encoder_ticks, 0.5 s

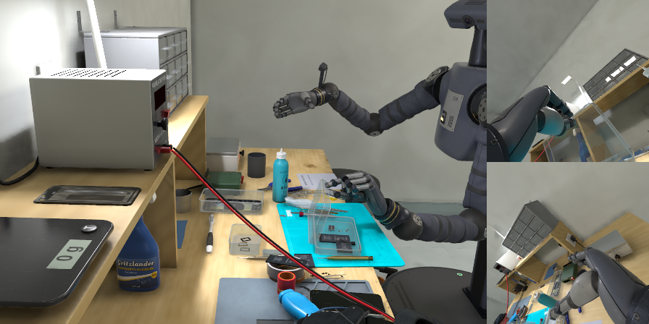R joints 40 38 -29 110 60 -40 86, 601 -80 217, 16 98 -15, 98 -17 -6, 96, tips 15 -12 123, 21 106 124, 4 106 125, -13 107 122, -28 104 102. L joints 2 -2 35 107 -49 30 58, 539 415 117, 99 16 -2, -2 0 -100, 0, tips 15 -38 125, 16 -54 126, 7 -44 69, -10 -41 61, -22 -40 55. Torso joints 496. Camera 711 1511 527, 3 -95 -30, -100 -4 1
2500,2482,1723,3304,2732,1590,3024,96,15,-12,123,21,106,124,4,106,125,-13,107,122,-28,104,102,2067,2024,2444,3261,1496,2394,2705,0,15,-38,125,16,-54,126,7,-44,69,-10,-41,61,-22,-40,55,496

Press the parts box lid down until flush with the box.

2501,2481,1723,3305,2730,1588,3025,96,15,-12,123,21,106,124,4,106,125,-13,107,122,-28,104,102,1989,2158,2352,3327,1450,2209,2822,24,15,-16,125,15,-76,126,7,-43,72,-10,-41,63,-22,-40,57,495
